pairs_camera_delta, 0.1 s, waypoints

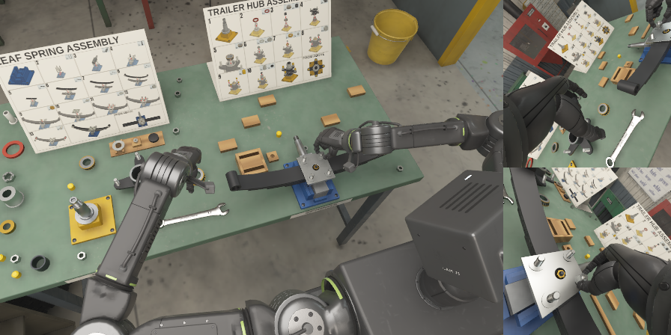R 200 -39 1028, -9 45 89, -74 -62 24, 6, tips 12 27 105, 13 53 106, 6 38 61, -8 35 55, -18 34 50. L -134 16 849, -3 49 87, -14 86 -48, 45, tips 13 0 104, 13 -79 106, 6 -37 62, -8 -34 55, -18 -33 50. Base. Camera 988, 3 -48 -88

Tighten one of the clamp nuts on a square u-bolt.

R: position x=+0 y=+0 z=+0 grip=+5 thumb thumb_x=-6 thumb_y=-3 thumb_z=+0 index index_x=+7 index_y=+4 index_z=+0 middle middle_x=+0 middle_y=+0 middle_z=-1 ring ring_x=+0 ring_y=+0 ring_z=-1 little little_x=+0 little_y=+0 little_z=+0 | L: position x=+0 y=+0 z=+0 rotation rx=+0.2 ry=+0.0 rz=-0.4 grip=-1 thumb thumb_x=+0 thumb_y=+0 thumb_z=+0 index index_x=+0 index_y=+0 index_z=+0 middle middle_x=+0 middle_y=+0 middle_z=-1 ring ring_x=+0 ring_y=+0 ring_z=-1 little little_x=+0 little_y=+0 little_z=+0 | base forward=+0 left=+1 turn_left=+0.0
